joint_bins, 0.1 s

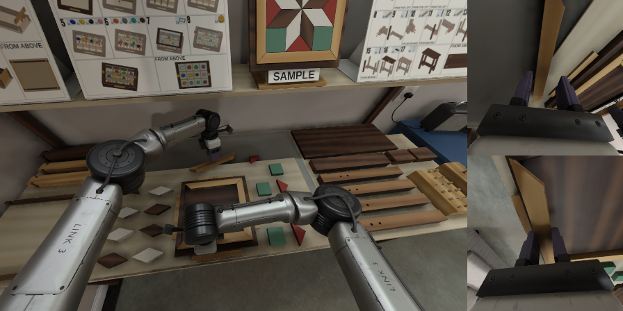R joints 73 4 -89 112 74 -96 5, 331 91 74, 0 0 -100, 98 21 0, 24. L joints 91 12 -114 45 115 -82 -28, 669 139 74, -18 -4 -98, -82 -55 17, 43. Torso joints 353. Base. Head 5 51. Camera 236 7 617, 63 6 -78, 9 -100 0

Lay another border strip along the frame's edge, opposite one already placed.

128 128 128 128 128 128 128 41 128 128 128 128 128 128 128 116 128 128 128 128 128 128
